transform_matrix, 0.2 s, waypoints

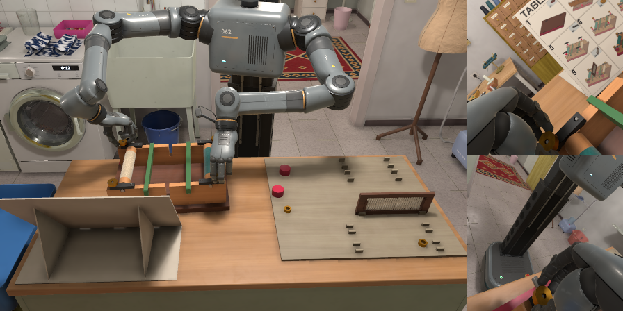R 499 -344 127, -4 1 -100, -76 65 4, 25, tips 16 28 123, 26 70 124, 6 69 125, -13 40 66. L 603 15 126, 3 1 -100, -99 -13 -4, 23, tips 17 -26 124, 25 -65 125, 6 -65 124, -13 -40 67. Base. Camera 1439 228 839, -79 -16 -60, -21 98 1
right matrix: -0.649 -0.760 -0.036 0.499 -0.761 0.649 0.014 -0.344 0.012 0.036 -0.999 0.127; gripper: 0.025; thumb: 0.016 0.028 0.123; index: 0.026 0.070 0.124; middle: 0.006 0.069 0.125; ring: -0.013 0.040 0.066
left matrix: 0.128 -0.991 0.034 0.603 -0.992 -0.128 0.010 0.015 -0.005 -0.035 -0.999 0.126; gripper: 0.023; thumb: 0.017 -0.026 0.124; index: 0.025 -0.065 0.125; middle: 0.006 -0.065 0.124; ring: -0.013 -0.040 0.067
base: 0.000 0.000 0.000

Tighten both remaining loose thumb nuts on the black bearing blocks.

right matrix: -0.887 -0.462 -0.021 0.498 -0.463 0.886 0.037 -0.344 0.002 0.043 -0.999 0.127; gripper: 0.020; thumb: 0.017 0.032 0.122; index: 0.026 0.066 0.124; middle: 0.006 0.065 0.124
left matrix: -0.278 -0.960 0.037 0.602 -0.961 0.277 -0.013 0.017 0.003 -0.039 -0.999 0.127; gripper: 0.008; thumb: 0.018 -0.039 0.121; index: 0.025 -0.059 0.124; middle: 0.006 -0.061 0.123; ring: -0.013 -0.040 0.064
